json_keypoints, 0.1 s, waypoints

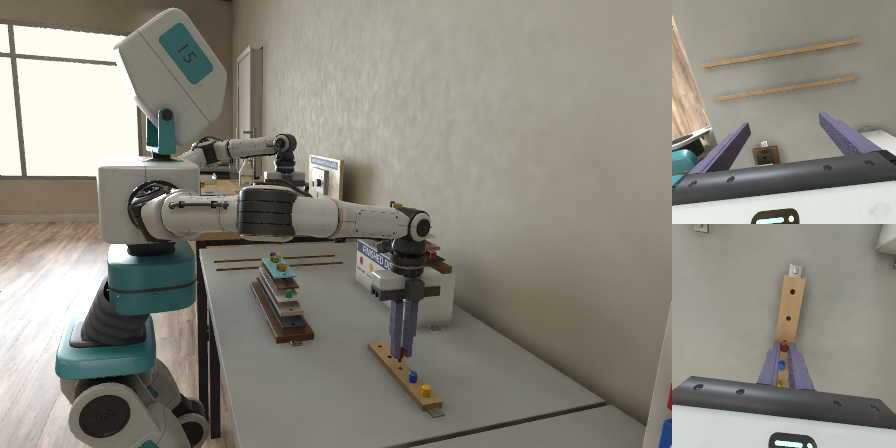R 481 -466 54, 0 0 -100, 100 -9 0, 15. L 469 269 179, 0 0 -100, 100 -9 0, 128. Base. Camera -3 -1174 477, 41 89 -20, 91 -41 4
{"right": {"points": [480.4, -465.3, 174.2, 463.5, -464.0, 54.1, 498.0, -467.2, 54.2]}, "left": {"points": [469.0, 268.6, 298.8, 543.1, 261.9, 179.1, 395.8, 275.4, 178.5]}, "base": [0.0, 0.0, 0.000]}

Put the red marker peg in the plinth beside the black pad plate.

{"right": {"points": [436.5, -404.1, 201.8, 426.4, -403.6, 81.9, 446.3, -405.4, 81.8]}, "left": {"points": [468.0, 268.2, 298.5, 543.5, 261.8, 179.5, 396.1, 275.4, 177.4]}, "base": [-0.4, 0.0, 0.001]}
